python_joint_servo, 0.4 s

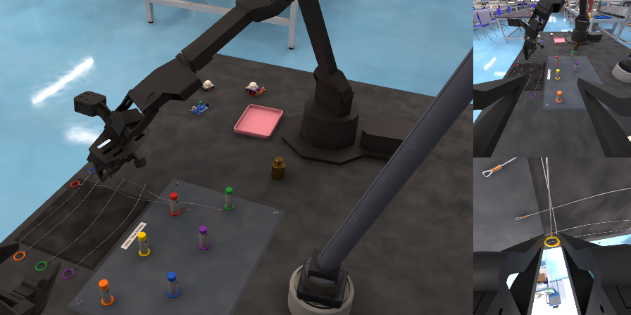R joints 46 24 98 -29 38 74, 459 -145 43, 49 7 -87, 11 98 14, 19. L joints 17 4 120 79 70 56, 357 183 180, -9 -93 -35, -99 12 -6, 66. Camera -17 511 677, 23 -76 -61, -96 -30 0
right.servo_j([0.802, 0.412, 1.705, -0.505, 0.666, 1.293])
right.gripper.move(0.019)
left.servo_j([0.298, 0.077, 2.093, 1.379, 1.214, 0.973])
left.gripper.move(0.066)

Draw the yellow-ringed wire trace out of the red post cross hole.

right.servo_j([0.708, 0.497, 1.619, -0.543, 0.566, 1.273])
right.gripper.move(0.017)
